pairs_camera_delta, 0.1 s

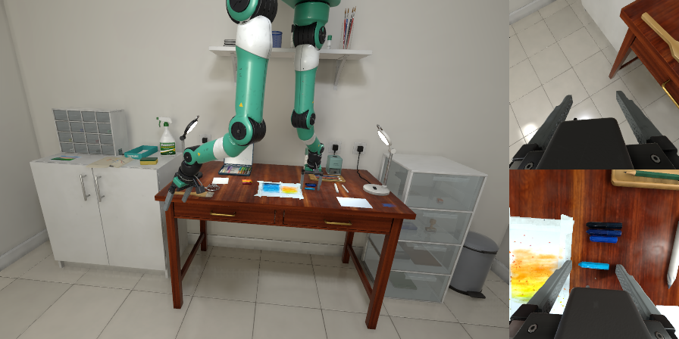R 304 98 1345, 0 84 53, 99 7 -11, 80. L -308 131 958, -44 74 51, 53 -25 81, 80. Base. Camera 517, 4 -95 -31

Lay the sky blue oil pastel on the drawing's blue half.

R: grip=-6 | L: position x=+0 y=+0 z=+0 | base forward=+0 left=+0 turn_left=+0.0
